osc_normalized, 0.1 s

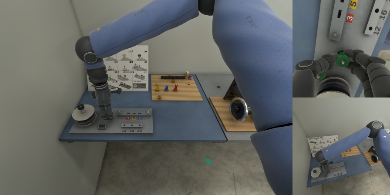R 613 148 55, -2 -1 -100, -100 -8 2, 9, tips 0 -16 176, 15 15 178, -15 14 178. Base. Head -5 43. Camera 140 -9 596, 73 -7 -68, -9 -100 0

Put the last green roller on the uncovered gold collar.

[-0.001, 0.001, 0.004, 0.000, 0.000, 0.000, 1.00, 0.000, -0.007, 0.001, 0.000, 0.011, 0.000, 0.000, 0.011, 0.000, 0.000, 0.000, 0.000, 0.000, 0.000]
